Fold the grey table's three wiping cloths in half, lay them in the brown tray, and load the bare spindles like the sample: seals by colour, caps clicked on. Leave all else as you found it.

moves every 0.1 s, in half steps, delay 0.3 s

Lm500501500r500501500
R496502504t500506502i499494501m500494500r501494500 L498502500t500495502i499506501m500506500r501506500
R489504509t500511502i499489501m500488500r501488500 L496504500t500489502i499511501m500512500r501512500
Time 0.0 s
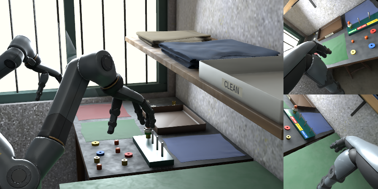C515 R489601549500600500581500558097t517487622i529606624m506607625r482607621e429611478 L412605653501600500419501442096t517513622i529394623m506393625r482393621e317605660

R479508518t500512501i499489501m500488500r501488500 L492506499i499511501m500512500r501512500
R470512526t500512500i499488500m500488500r501489500 L490510499t500489500i499512500m500512500r501512500
R461516533t500510500i499488500m500488500r501488500 L488514499t500490500i499512500m500512500r501512500
R455516539t500511500i499489500m500488500r501488500 L486516499t500490500i499511500m500512500r501512500
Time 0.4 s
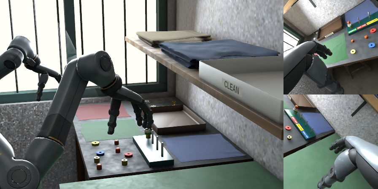C515 R487602551500600500581500559083t517497624i528596625m506597625r483596621e429612478 L411605653501600500419501442083t517504624i528404625m506404625r483404621e316606660

R453518540i500497500m500498500r501494500 L484516499t500490500i500504500m500505500r500505500
R453520542t501524497i499490499m500495499r500496500 L484518497t500496500i500504500m500505500r500504500
R453520542t500502500i500497500m500497500r500498500 L484518497t500497500
R453518540t500510499i499492499m500494499 L484518499t500501500i500501500m500501500
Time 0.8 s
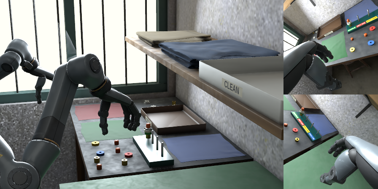C515 R478606558500600500581500558059t517509624i527583625m506584625r484583621e428614480 L409609652501600500419501442059t517492624i527417625m506417625r484417621e312607658

R453518540t499492500i500502500m500498500 L484516499t500487499i499507500m500504500
R451520542t500495500 L484516497t500499500i500501500m500501500
R451520542 L484518497t500491499i500505499m500503499
R453518540 L484518499t500504500i500497500m500499500
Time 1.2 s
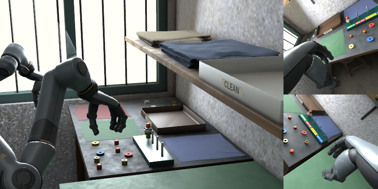C515 R469610566500600500581500558044t517519623i526577624m506581624r484582621e427616482 L406612652501600500419501442055t517490624i527419625m506418625r484418621e308608657

R453518540 L484516499
R453520542t500499500 L484516499
R453520542 L484518499m500499500
R453520540 L484518497
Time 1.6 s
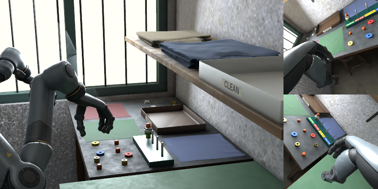C515 R457615576500600500581500558051t517513623i527580624m506581624r484582621e428618487 L402616652501600501419501442049t517485624i527420625m506420624r484418621e302609655

R451520540 L484518497
R451520542 L484518499e481514483
R453520542 L486516499e490532469
R453520542 L486516499e500550452
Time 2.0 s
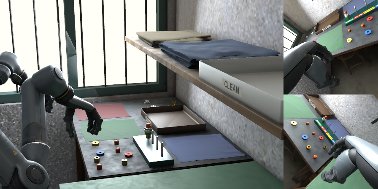C515 R446619585500600500581500558052t517513623i527580624m506581624r484582621e428620494 L398620651501600501419501442052t517487624i527419625m506419625r484418621e296610653

R453520540 L486518497e504558442
R453520540502500502500 L484518497e505554438
R451518542 L484516497e505548438
R453518540 L484518497498500502500e505542438
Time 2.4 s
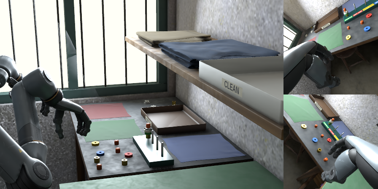C515 R437623593500600499581500558052t517513623i527580624m506581624r484582621e428621500 L396623651501600500419501442052t517487624i527419625m506419625r484418621e295616647

R455518539 L486516499e504536444
R459516535500500500500 L488514499e504526450
R468512528 L490512499e501520460
R479508518 L492508499e500514472
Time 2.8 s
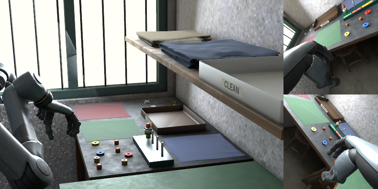C515 R427627602500600500581500558052t517513623i527580624m506581624r484582621e426623509 L392627650500600499419500442052t517487624i527419625m506419625r484418621e296627633

R487506511 L496504500e499508484
Le500504494
L500500500
hold
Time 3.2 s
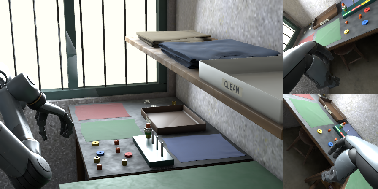C515 R421629607500600500581500558052t517513623i527580624m506581624r484582621e424624516 L390630650500600499419500442052t517487624i527419625m506419625r484418621e297632625

hold
R500494500 L500494500
R500482500e498484500 L500482500e498482500
R500464500e498466500 L500464500e498464500
R500452500e500454502 L500452498e500454500
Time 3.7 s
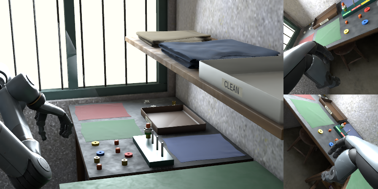C515 R420630608500600500581500558052t517513623i527580624m506581624r484582621e424624516 L390630650500600499419500442052t517487624i527419625m506419625r484418621e297632624

R500446498e502454504 L498446498e504456502
R500450500e502456502 L500450500e502456502
R500456500e500458500 L502456500e500458500
R500466500e498460496 L500466500e494458496
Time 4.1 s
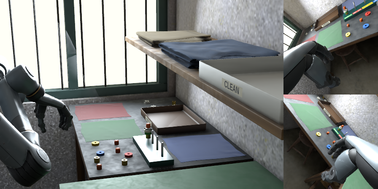C515 R420620608500600500581500558052t517513623i527580624m506581624r484582621e424615517 L390620650500600500419500442052t517487624i527419625m506419625r484418621e298623624

R500480500e499468492 L500480500e490468493
hold
hold
R500500500 L500500500
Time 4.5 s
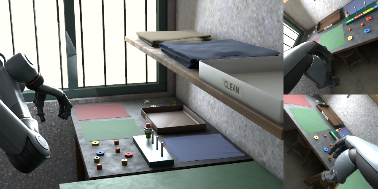C515 R421612608500600500581500558052t517513623i527580624m506581624r484582621e424608517 L390612650500600499419500442052t517487624i527419625m506419625r484418621e297616624

hold
hold
B502500504
B506500514
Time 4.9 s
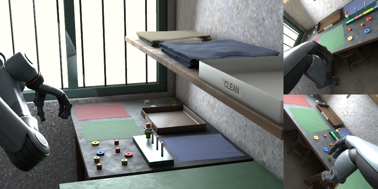C515 R420612608500600500581500558052t517513623i527580624m506581624r484582621e424607516 L390612650500600499419500442052t517487624i527419625m506419625r484418621e297614624

B512500529
L500502504e503504492 B518501544
R500502504 L500502504500500500500e505506490 B523501555
Le503504492 B527502563
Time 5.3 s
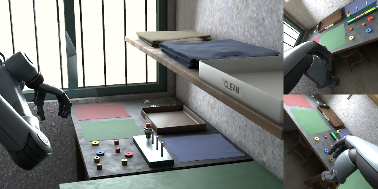C515 R420612610500600500580500560052t517513623i527580624m506581624r484582621e425607518 L389612652500600500420500440052t517487624i527419625m506419625r484418621e296614624

R500500502 L498500502 B529502569
R500500502 B531502574
B532502574
B531502573
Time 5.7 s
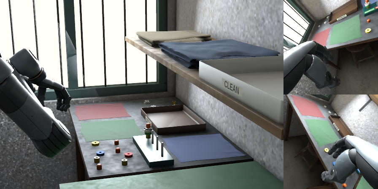C515 R414612635500600500566500575052t517513623i527580624m506581624r484582621e437607546 L374612669500600500434500425052t517487624i527419625m506419625r484418621e290615621

B529502568
B526502561
B522501552
B517501539
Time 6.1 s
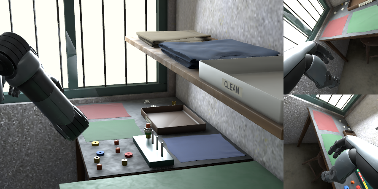C515 R403612657500600500551500586052t517513623i527580624m506581624r484582621e443607570 L358612683500600500449500414052t517487624i527419625m506419625r484418621e286615620

L502498498 B512501526
R502498496 B506501513
L502498496e487494507
R502498496 L502498496e487494507
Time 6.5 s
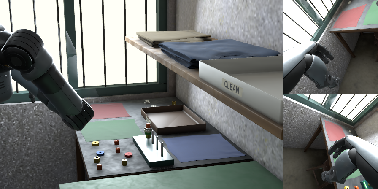C515 R392612672500600500537500593052t517513623i527580624m506581624r484582621e444607597 L343612691500600500463500407052t517487624i527419625m506419625r484418621e281615617

Le496498502
hold
hold
hold
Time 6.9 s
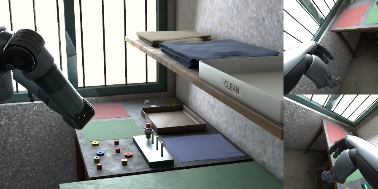C515 R392612672500600500536500593052t517513623i527580624m506581624r484582621e445607597 L343612691500600500464500407052t517487624i527419625m506419625r484418621e279614618

hold
B501500500
B509500500
B521500500
B534500498
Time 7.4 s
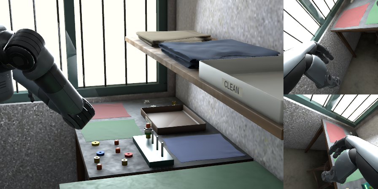C515 R392612672500600500536500593052t517513623i527580624m506581624r484582621e445607597 L343612691500600500464500407052t517487624i527419625m506419625r484418621e279614618

B545500495
B555499495
B560499496
B563499497
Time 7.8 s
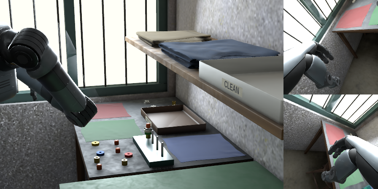C515 R394612679500600500536500593052t517513623i527580624m506581624r484582621e447607605 L345612698500600500464500407052t517487624i527419625m506419625r484419621e282614625

B563499499
B560499499
B554500500
B546500501
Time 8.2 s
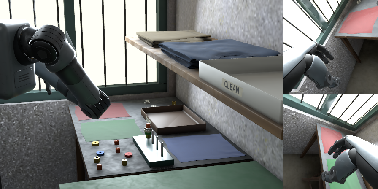C515 R404612703500600500537500593052t517513623i527580624m506581624r484582621e457607628 L356612722500600500463500407052t517487624i527419625m506419625r484419621e292614649

B534500501
B522500500
hold
hold
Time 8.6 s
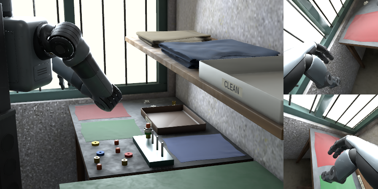C515 R414613726500600500537500593052t517513623i527580624m506581624r484582621e466607650 L365613745500600500463500407052t517487624i527419625m506419625r484419621e300614672

hold
hold
hold
hold
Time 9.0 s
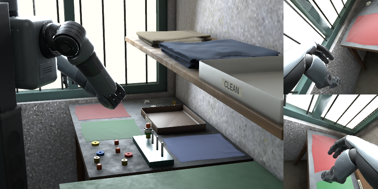C515 R416612730500600500537500593052t517513623i527580624m506581624r484582621e468607655 L367612750500600500463500407052t517487624i527419625m506419625r484419621e303614677

hold
hold
hold
hold
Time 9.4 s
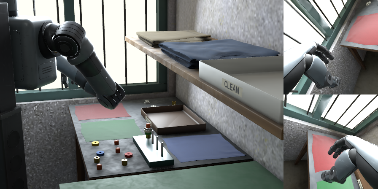C515 R415612730500600500537500593052t517513623i527580624m506581624r484582621e468607655 L367612750500600500463500407052t517487624i527419625m506419625r484419621e302614677

B501500500
B510500500
B524500500
B534500499
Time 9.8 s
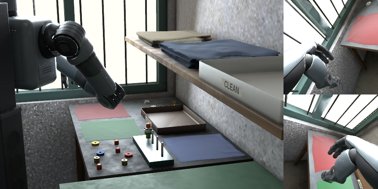C515 R415612730500600500537500593052t517513623i527580624m506581624r484582621e468607655 L367612750500600500463500407052t517487624i527419625m506419625r484419621e302614677

B533500499
B522500499
B508500495
B500500482
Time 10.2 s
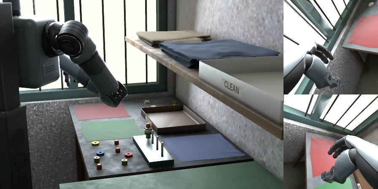C515 R418612738500600500537500593052t517513623i527580624m506581624r484582621e471607663 L369612757500600500463500407052t517487624i527419625m506419625r484419621e305614684

R497494490 B500500464
L504500500 B502500447
R508506507 B503500438
R506502502 L506502504 B503500435
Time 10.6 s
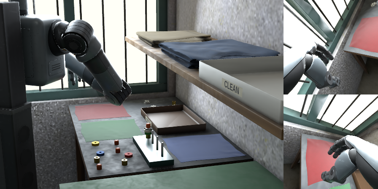C515 R423612741500600500540500592052t517513623i527580624m506581624r484582621e474607664 L375612762501600500460500408052t517487624i527419625m506419625r484419621e310614693

L500498496 B503500440
B502500451
R498500500 B501500467
B501500485
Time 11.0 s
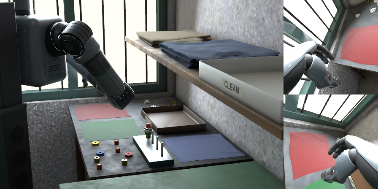C515 R443612734500600500556500583052t517513623i527580624m506581624r484582621e478607647 L399612764500600500444500417052t517487624i527419625m506419625r484419621e322614707

R496500502 L496500502
R496500502 B500500501
B500500498
B500500495
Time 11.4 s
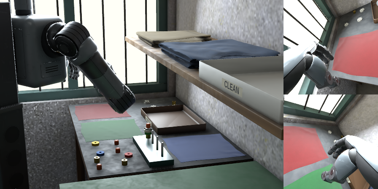C515 R450612729500600500563500578052t517513623i527580624m506581624r484582621e478607641 L410612762500600500437500422052t517487624i527419625m506419625r484419621e327614711

B501500492
B501500491
B500500489
B500500488
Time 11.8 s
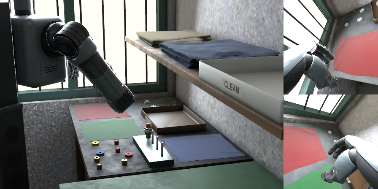C515 R450612729500600500563500578052t517513623i527580624m506581624r484582621e478607641 L410612762500600500437500422052t517487624i527419625m506419625r484419621e327614712

B501500487
B501500487
B500500486
B500500485
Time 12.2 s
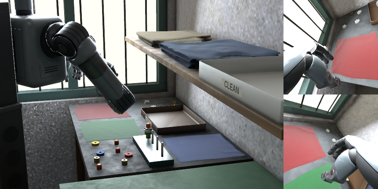C515 R453612727500600500565500576052t517513623i527580624m506581624r484582621e478607639 L414612761500600500435500424052t517487624i527419625m506419625r484419621e329614713

B501500484
B501500484
B501500483
B501500483
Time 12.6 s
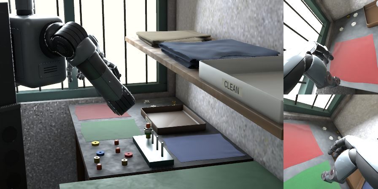C515 R457612724500600500568500573052t517513623i527580624m506581624r484582621e478607635 L419612760500600500432500427052t517487624i527419625m506419625r484419621e332614716

B501500482
B501500482
B501500482
B501500482
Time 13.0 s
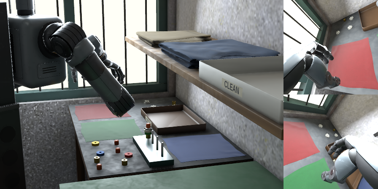C515 R462612720500600500572500569052t517513623i527580624m506581624r484582621e478607629 L426612758500600500428500431052t517487624i527419625m506419625r484419621e337614719

B501500483
B501500483
B500500484
B500500484
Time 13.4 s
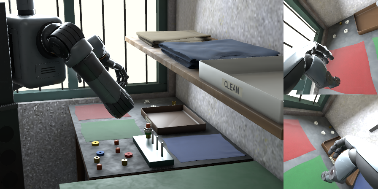C515 R465612716500600500575500566052t517513623i527580624m506581624r484582621e477607626 L431612756500600500424500434052t517487624i527419625m506419625r484419621e341614721

B501500485
B501500486
B501500487
B500500488
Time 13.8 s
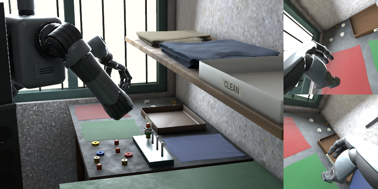C515 R469612712500600500579500562052t517513623i527580624m506581624r484582621e476607621 L437612754500600500421500438052t517487624i527419625m506419625r484419621e345614723

B500500489
B500500491
B501500492
B501500493
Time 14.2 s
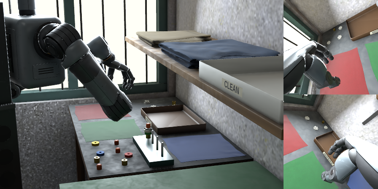C515 R472612709500600500581500558052t517513623i527580624m506581624r484582621e475607617 L442612751500600500419500442052t517487624i527419625m506419625r484419621e349614725

B500500495
B500500497
B500500498
hold
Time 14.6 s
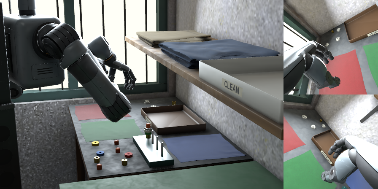C515 R474612707500600500583500556052t517513623i527580624m506581624r484582621e475607615 L445612750500600500417500444052t517487624i527419625m506419625r484419621e351614726

hold
hold
hold
hold
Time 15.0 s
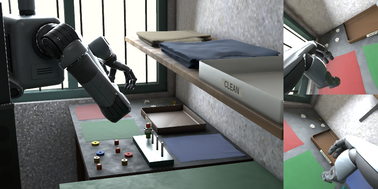C515 R474612706500600500583500556052t517513623i527580624m506581624r484582621e475607615 L445612750500600500417500444052t517487624i527419625m506419625r484419621e351614726

hold
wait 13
R499506492500502500500 L503506492500502500500
R497514484500506500500 L505514484500506500500
R496522474500508500500 L510522477500508500500
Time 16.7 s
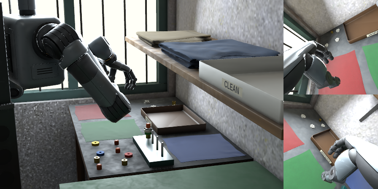C515 R474612706500600500583500556052t517513623i527580624m506581624r484582621e475607615 L445612750500600500417500444052t517487624i527419625m506419625r484419621e351614726

R495528465500510500500 L512530469500510500500
R493536457500514500500 L517536461500514500500
R492540453500516500500 L519540457500516500500
R490542451500516500500 L520542453500516500500
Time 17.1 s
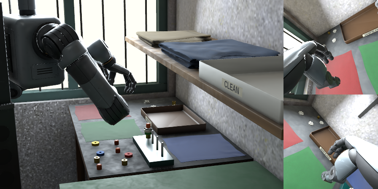C515 R474617701500600500586500551052t517513623i527580624m506581624r484582621e473609609 L447617745500600500414500449052t517487624i527419625m506419625r484419621e349614725

R492544451498516500500 L518542453500516500500
R492544451498516500500 L520542455500516498500
R492542451500516500500e482500448 L520544455500516498500
R492542451500516500500e482496448 L518544455498516500500
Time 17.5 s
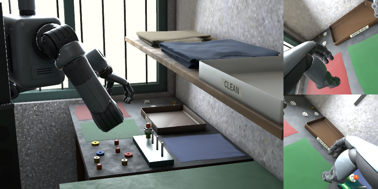C515 R472626691500600500591500541052t517513623i527580624m506581624r484582621e468611598 L452626736500600500409500460052t517487624i527419625m506419625r484419621e348615723

R494544451498516500500e480496450 L518544455498516500500
R493546457498514500500 L517544461500514500500
R495548465500512500500 L515546467500512500500
R496548478500508500500 L508548479
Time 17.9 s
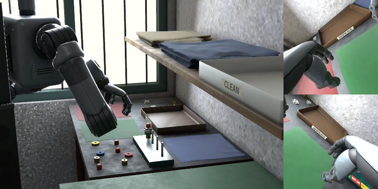C515 R470634682500600500595500531052t517513623i527580624m506581624r484582621e465611589 L455634727500600500405500469052t517487624i527419625m506419625r484419621e347615721

R497546490 L503546490
R500536498 L500538498
R500526500 L500526500
R500514500 L500512500
